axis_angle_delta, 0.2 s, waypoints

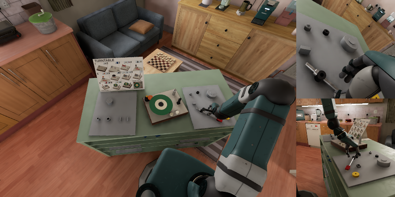R 592 34 52, -1 5 -100, 100 -3 -1, 27, tips 15 25 125, 24 67 126, 7 68 125. Base. Head 32 58. Camera -1 210 903, 45 28 -85, 53 -85 0

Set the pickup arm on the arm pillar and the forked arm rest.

position: 0.0 0.4 -0.5; rotation: 0.96 0.02 0.29 0.4; thumb: 0.0 0.0 0.0; index: 0.0 0.0 0.0; middle: 0.0 0.0 0.0
head: 0.2 0.0
